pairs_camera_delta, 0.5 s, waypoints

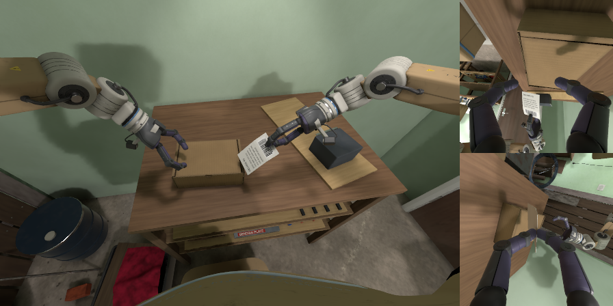R 115 -26 491, -82 52 23, -42 -27 -87, 0, tips 0 -6 145, 0 5 146. L -134 10 522, 58 54 61, -12 -68 73, 59, tips 0 38 138, 0 -38 138. Base. Head -9 50. Camera 542, 0 -63 -77

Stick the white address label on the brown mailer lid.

R: position x=-110 y=-6 z=+38 rotation rx=-11.2 ry=+0.5 rz=+18.8 grip=+1 thumb thumb_x=+0 thumb_y=+10 thumb_z=-5 index index_x=+0 index_y=-16 index_z=-8 | L: position x=-1 y=+0 z=+0 rotation rx=+0.0 ry=+0.1 rz=+0.0 grip=+1 thumb thumb_x=+0 thumb_y=-1 thumb_z=+0 index index_x=+0 index_y=+0 index_z=+0 | base forward=+0 left=+0 turn_left=+0.0 | head pan=+0.1 tilt=+0.0
